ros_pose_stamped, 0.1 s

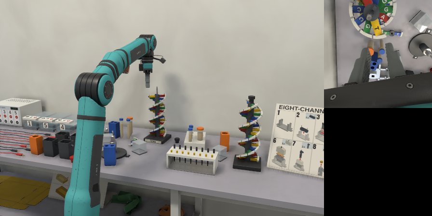R 727 202 318, 0 2 -100, -75 -67 -1, 26. Base. Camera -494 -777 590, 78 57 -25, 58 -81 -1
pose: {position: {x: 0.7266, y: 0.2022, z: 0.3177}, orientation: {x: -0.913, y: 0.408, z: 0.003, w: 0.007}}
gripper: {position: 0.0258}
base: {forward: 0.0000, left: 0.0000, turn_left: 0.000}

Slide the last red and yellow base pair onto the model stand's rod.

pose: {position: {x: 0.6815, y: 0.2545, z: 0.3114}, orientation: {x: -0.854, y: 0.520, z: 0.011, w: 0.027}}
gripper: {position: 0.0388}
base: {forward: 0.0001, left: 0.0001, turn_left: 0.000}
